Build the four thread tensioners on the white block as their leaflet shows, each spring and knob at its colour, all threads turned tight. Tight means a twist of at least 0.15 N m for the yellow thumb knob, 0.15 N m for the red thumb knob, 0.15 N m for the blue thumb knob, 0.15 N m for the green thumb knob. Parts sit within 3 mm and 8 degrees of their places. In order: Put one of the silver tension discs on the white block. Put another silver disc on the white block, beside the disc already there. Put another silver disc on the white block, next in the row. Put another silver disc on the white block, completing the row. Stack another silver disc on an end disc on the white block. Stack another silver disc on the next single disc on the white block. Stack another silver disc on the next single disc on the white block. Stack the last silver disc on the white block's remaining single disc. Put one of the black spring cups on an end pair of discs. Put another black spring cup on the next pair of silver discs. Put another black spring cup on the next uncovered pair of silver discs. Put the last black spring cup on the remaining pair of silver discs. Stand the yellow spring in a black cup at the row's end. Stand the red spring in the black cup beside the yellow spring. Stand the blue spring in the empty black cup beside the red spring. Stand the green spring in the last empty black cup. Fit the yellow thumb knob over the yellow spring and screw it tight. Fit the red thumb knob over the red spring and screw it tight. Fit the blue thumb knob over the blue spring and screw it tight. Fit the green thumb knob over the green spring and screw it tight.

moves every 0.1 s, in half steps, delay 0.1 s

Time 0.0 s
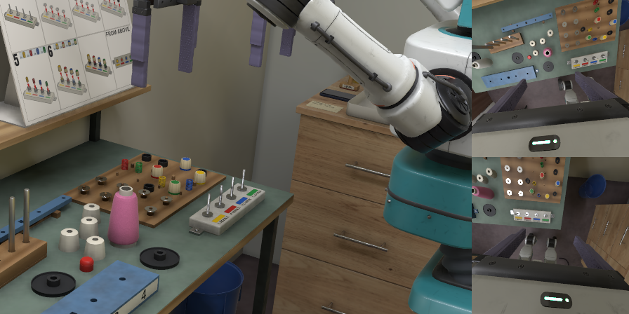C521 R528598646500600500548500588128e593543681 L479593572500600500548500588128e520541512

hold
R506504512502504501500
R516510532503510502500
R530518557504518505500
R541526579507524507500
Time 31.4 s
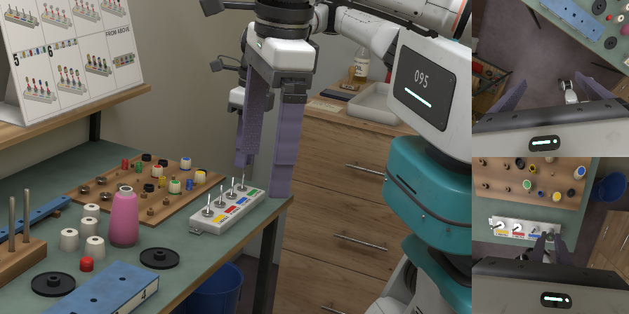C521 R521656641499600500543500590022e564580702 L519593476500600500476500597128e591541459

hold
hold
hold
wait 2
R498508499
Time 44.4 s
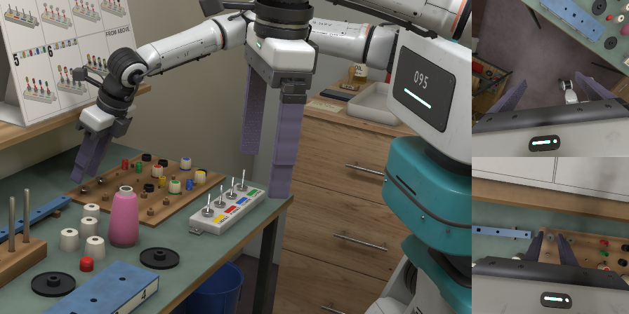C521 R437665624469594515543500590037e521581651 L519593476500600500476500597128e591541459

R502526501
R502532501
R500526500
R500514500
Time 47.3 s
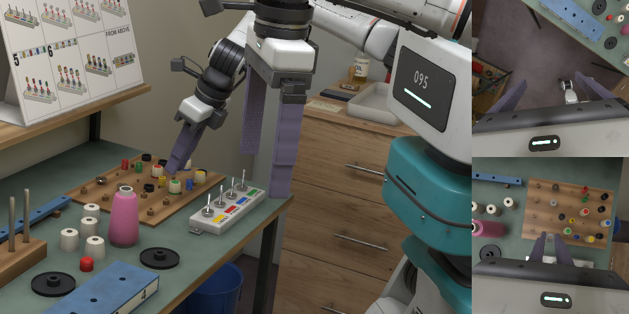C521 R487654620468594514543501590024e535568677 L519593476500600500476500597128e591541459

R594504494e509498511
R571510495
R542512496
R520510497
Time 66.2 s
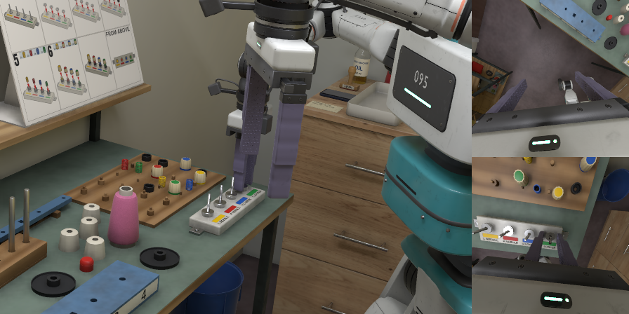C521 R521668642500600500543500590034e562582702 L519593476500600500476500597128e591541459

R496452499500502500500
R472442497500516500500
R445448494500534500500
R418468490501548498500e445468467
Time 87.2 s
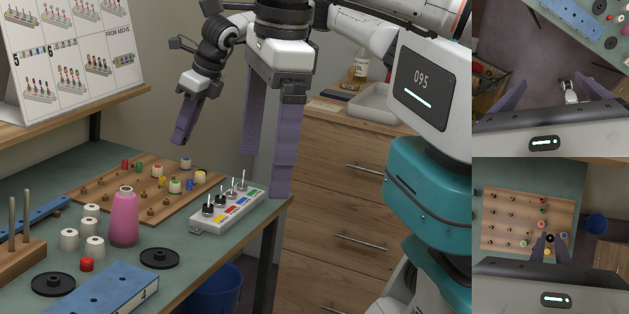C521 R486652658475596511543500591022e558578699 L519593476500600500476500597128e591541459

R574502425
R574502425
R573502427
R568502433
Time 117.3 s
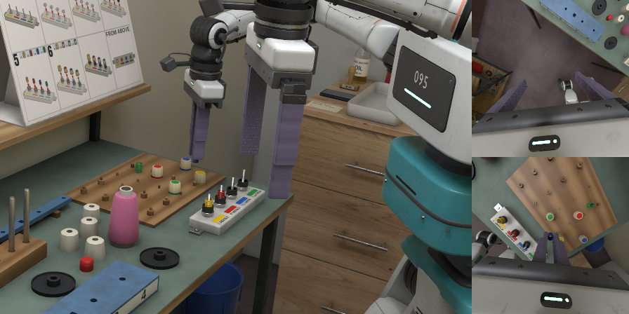C521 R496653640500600500473500596014e549573693 L519593476500600500476500597128e591541459

R582498451498590499500
R564508463498570496500e503496502
R542512476498544496500
R521508488498522499500
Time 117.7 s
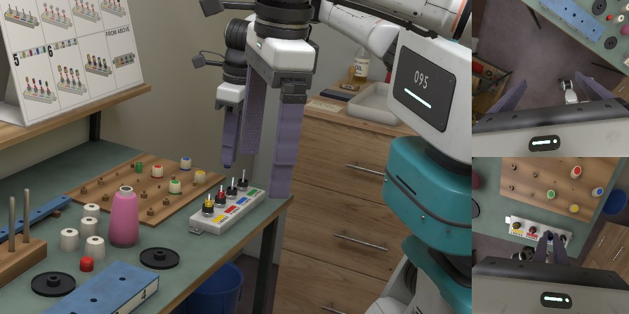C521 R513651631499600500533500594014e551573694 L519593476500600500476500597128e591541460

R507504497
hold
hold
hold
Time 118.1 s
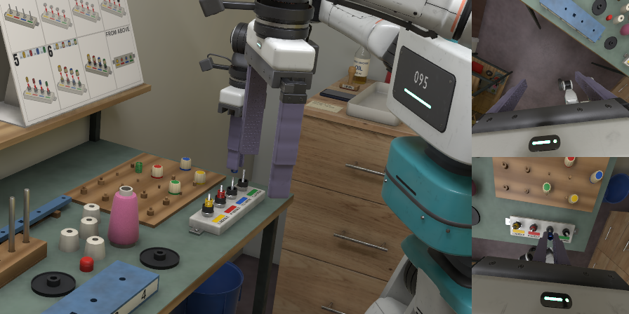C521 R515652630500600500543500591014e552573694 L519593476500600500476500597128e591541460

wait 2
R500508497
R500516497
R500522500
R500524500
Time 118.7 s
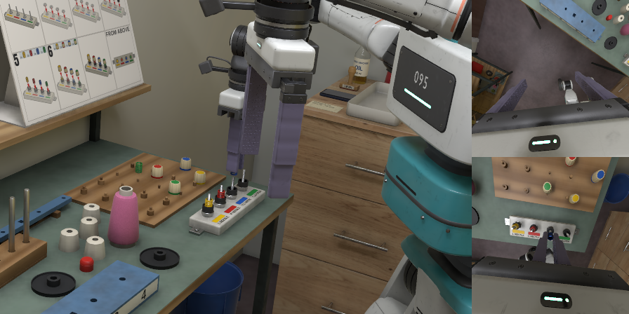C521 R515655629500600500542500591014e551574694 L519593476500600500476500597128e591541460

R500530500
R500534500
R500532500
R500524500
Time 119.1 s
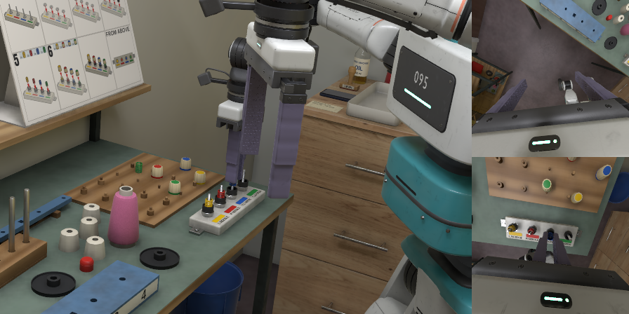C521 R515662629500600500542500591014e549575693 L519593476500600500476500597128e591541460

R500512500
R500504500
hold
hold
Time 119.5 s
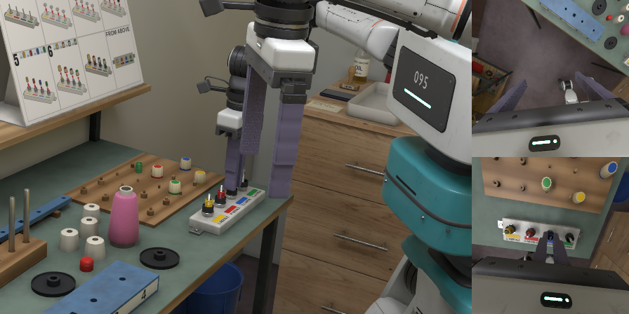C521 R515664629500600500542500591014e549576693 L519593476500600500476500597128e591541460

R500500500500500500510
hold
hold
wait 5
R500478500
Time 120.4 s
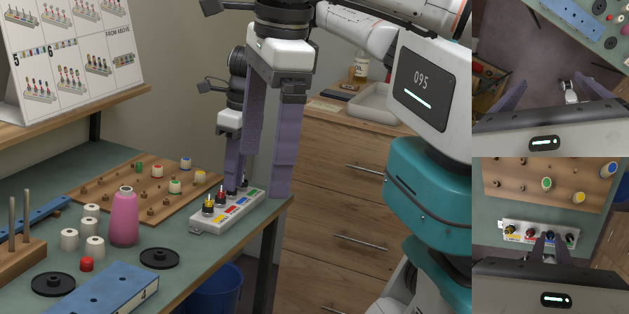C521 R515664629500600500542500591024e549576693 L519593476500600500476500597128e591541460

R495456504
R467458518
R437472536e498490496
R420488546e491486491
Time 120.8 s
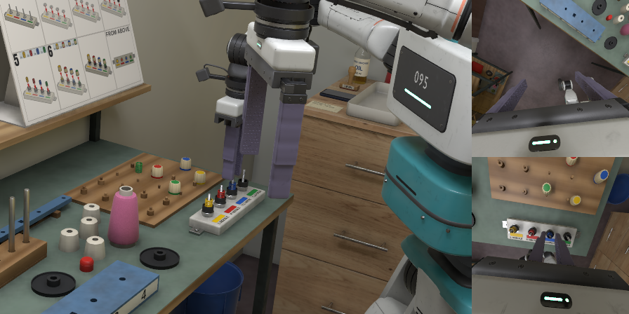C521 R512657631500600500542500591024e551575694 L519593476500600500476500597128e591541460

R415496549e485492487
R414500551
R414500551502500501503
R414500551
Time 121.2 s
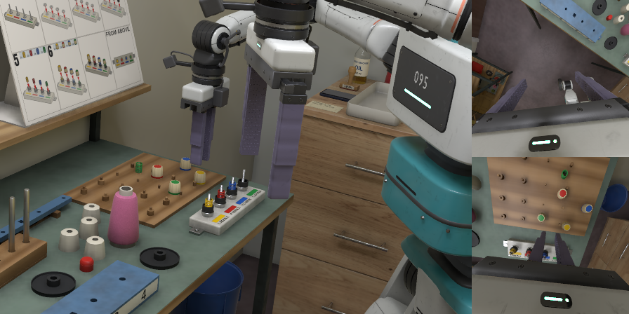C521 R492656643501600500542500591024e547573691 L519593476500600500476500597128e591541460

R413500548
R413502548
R415504549
R425520542
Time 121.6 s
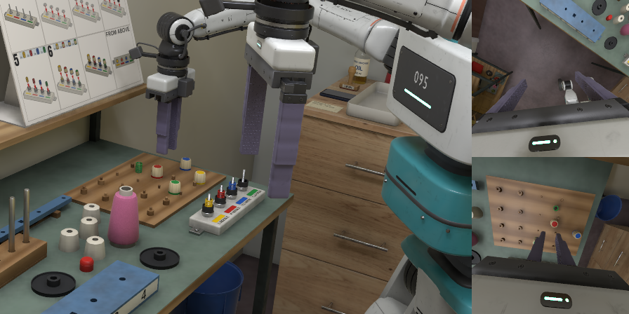C521 R475656652501600500542500591027e541573685 L519593476500600500476500597128e591541460

R441540534
R465548521
R487542508
R497524500
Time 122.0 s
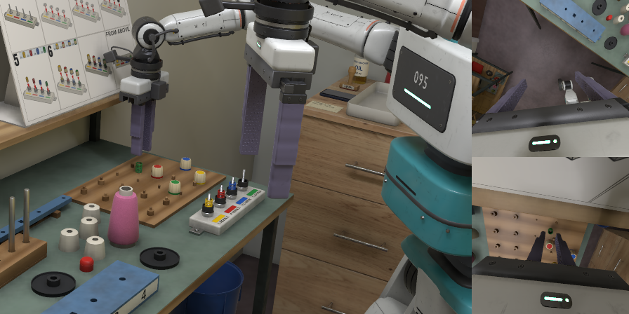C521 R463662660501600500542500591027e533578677 L519593476500600500476500597128e591541460

hold
hold
hold
hold
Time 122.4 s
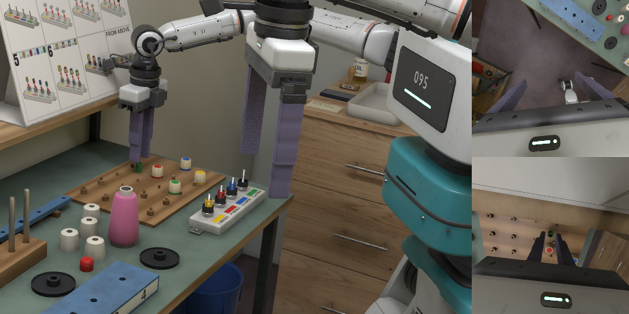C521 R463665660500600500542500591027e533579677 L519593476500600500476500597128e591541460

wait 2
R500512500
R500522500
R500526500
R500522500
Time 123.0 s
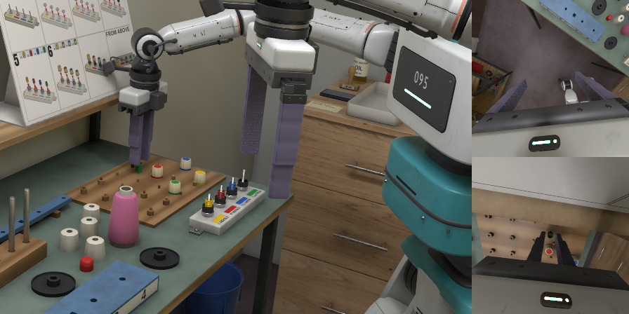C521 R462668660500600500542500591027e533580677 L519593476500600500476500597128e591541460

R500512500
hold
hold
R500500500500500500473
hold
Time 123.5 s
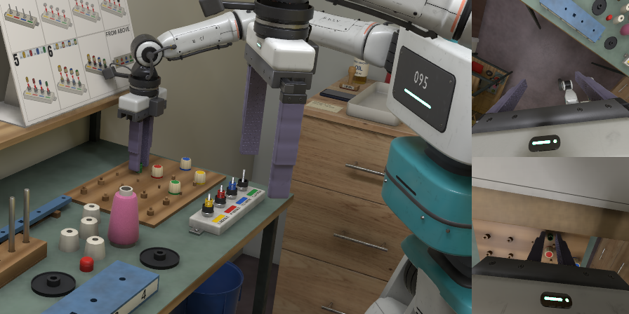C521 R462671660500600500542500591027e533582677 L519593476500600500476500597128e591541460

hold
hold
hold
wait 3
R500476500e503484502
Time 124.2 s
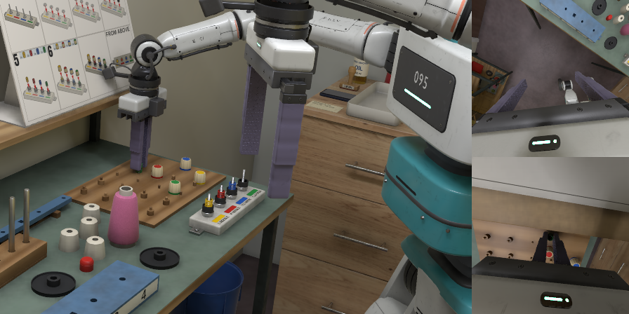C521 R462671660500600500542500591014e533582677 L519593476500600500476500597128e591541460

R500448500e504474505
R504424498e510464510
R515418496
R544436487
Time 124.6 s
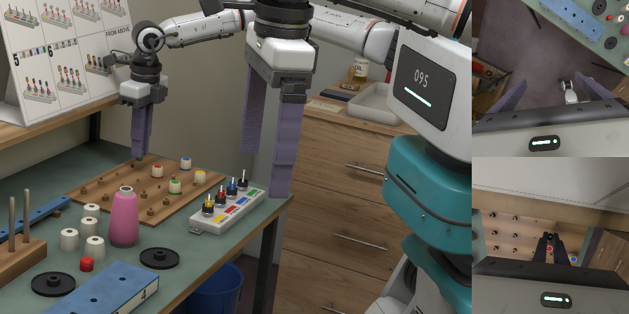C521 R463659659499600500542500591014e535574679 L519593476500600500476500597128e591541459

R575462478
R594486472
R601496470
R602502468
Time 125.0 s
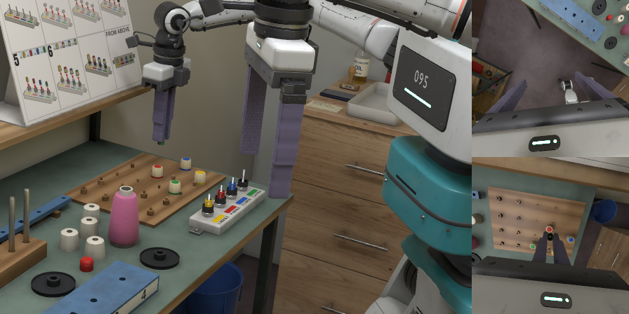C521 R477651655499600501542500591014e544572688 L519593476500600500476500597128e591541459

R602502468
R602500468
R602500468
R601502470
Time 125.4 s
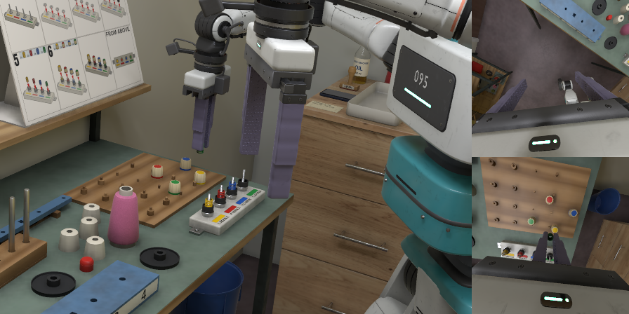C521 R499651649499600501542500591014e556576698 L519593476500600500476500597128e591541459

R596504471
R571508477
R545510486
R522508494
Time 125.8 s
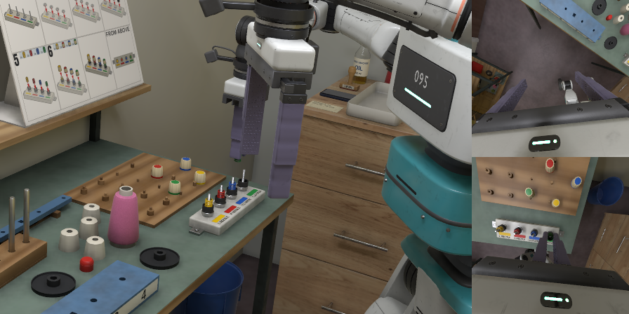C521 R518652643499600500542500591014e564579702 L519593476500600500476500597128e591541459

hold
hold
hold
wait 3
R501508498
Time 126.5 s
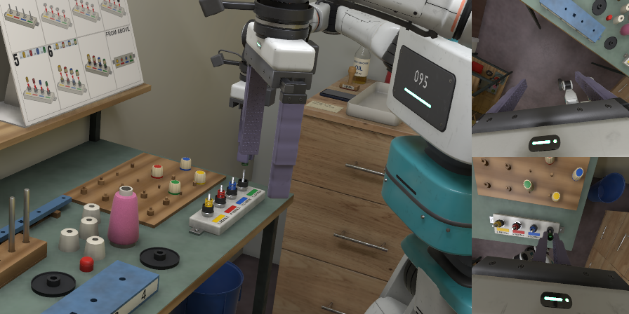C521 R521653642500600500542500591014e564580703 L519593476500600500476500597128e591541459

R501518498
R501522498
R500524500
R500530500
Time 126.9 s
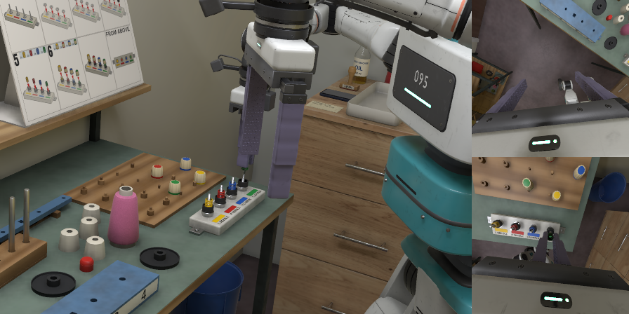C521 R521656641500600500542500591014e564580702 L519593476500600500476500597128e591541459

R500534500
R500532500
R500524500
hold
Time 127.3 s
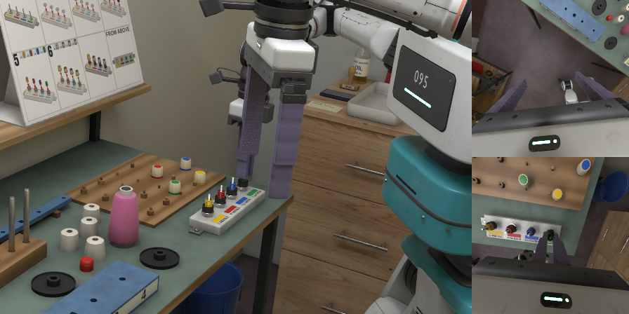C521 R521663642500600500542500591014e563581702 L519593476500600500476500597128e591541459

hold
R500500500
hold
R500500500500500500510
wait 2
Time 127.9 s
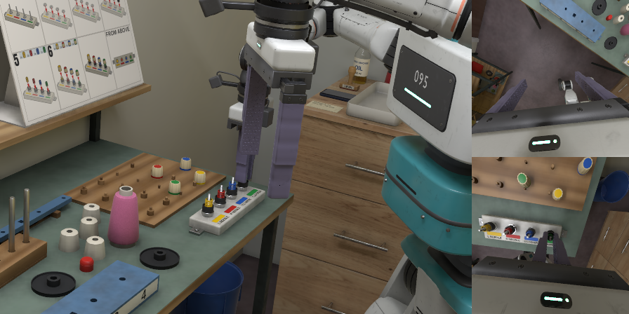C521 R521664642500600500542500591014e563581702 L519593476500600500476500597128e591541459

hold
hold
hold
R499478502500502500500
R495456504500510500504
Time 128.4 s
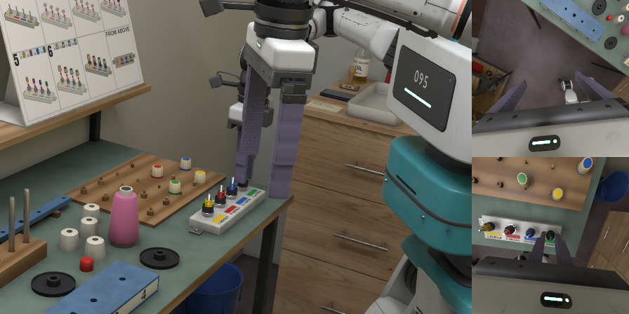C521 R521664642500600500542500591024e563581702 L519593476500600500476500597128e591541459

R475458511500542500500
R456474520500574500507
R447488526500588500500
R446496527500592500504e486490492
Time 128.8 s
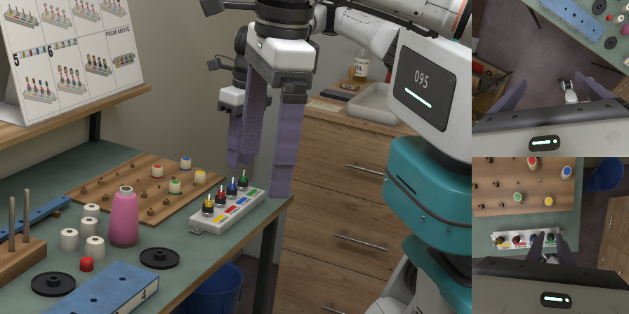C521 R516656644500600500568500574031e563580702 L519593476500600500476500597128e591541459

R446500527500594500500e481486489
R444504526500592500503
R450520525500588500500
R456536523502578501500
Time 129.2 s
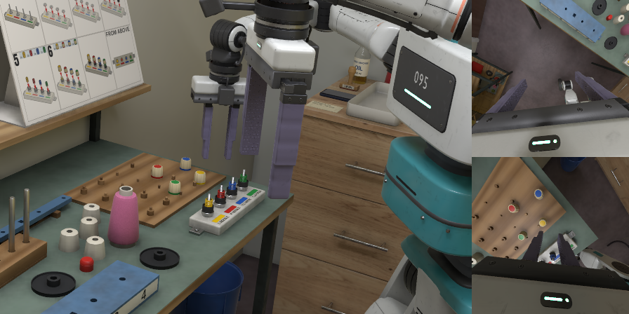C521 R504656650501600500599499513038e559578700 L519593476500600500476500597128e591541460

R472544514500550503500
R488542506500520503500
R497524500
R500508500
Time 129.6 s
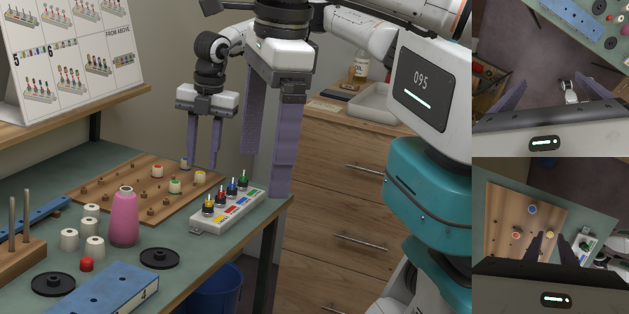C521 R497665653500600500596500473038e555579697 L519593476500600500476500597128e591541460

hold
hold
hold
hold
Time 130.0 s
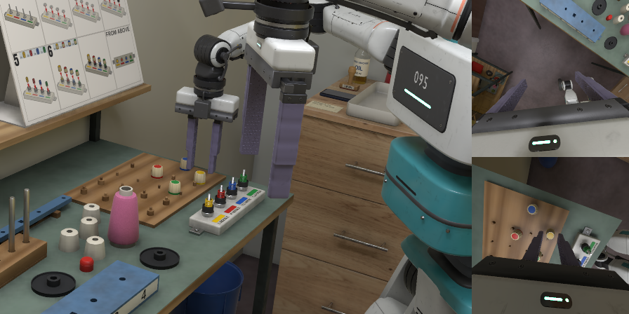C521 R497666653500600500596500474038e555579698 L519593476500600500476500597128e591541460

hold
R500510500
R500520500
R500524500
R500520500
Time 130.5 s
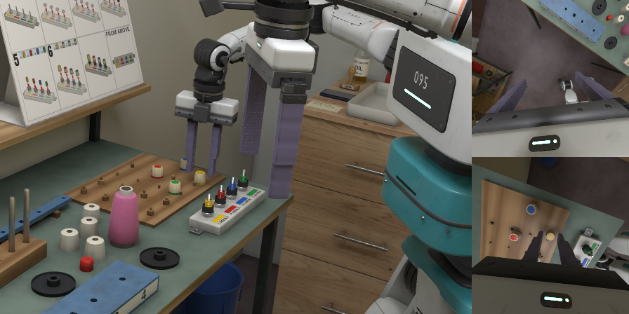C521 R497668653500600500597500474038e555580697 L519593476500600500476500597128e591541460

R500510500
hold
hold
R500500500500500500462
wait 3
